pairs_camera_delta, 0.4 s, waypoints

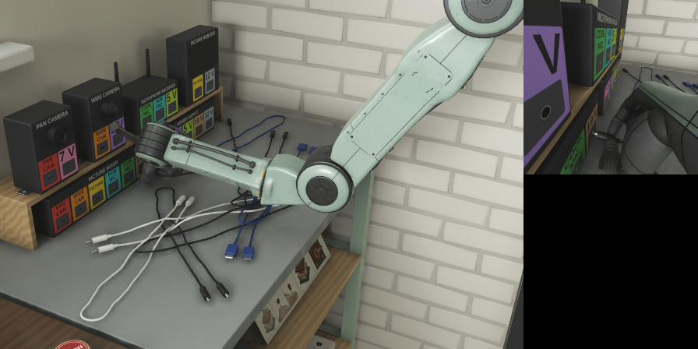R -250 -1 1496, -41 57 71, 52 -50 70, 0, tips 22 42 129, 25 66 131, 8 54 76, -14 52 67. Base. Camera 707, 2 -89 -46

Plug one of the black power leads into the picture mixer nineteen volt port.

position x=+4 y=+1 z=+0 rotation rx=+0.0 ry=-0.2 rz=+0.0 grip=+1 thumb thumb_x=+2 thumb_y=+9 thumb_z=-4 index index_x=+2 index_y=-10 index_z=-6 middle middle_x=+0 middle_y=+0 middle_z=+0 ring ring_x=+0 ring_y=+0 ring_z=+1 | base forward=+0 left=+0 turn_left=+0.0
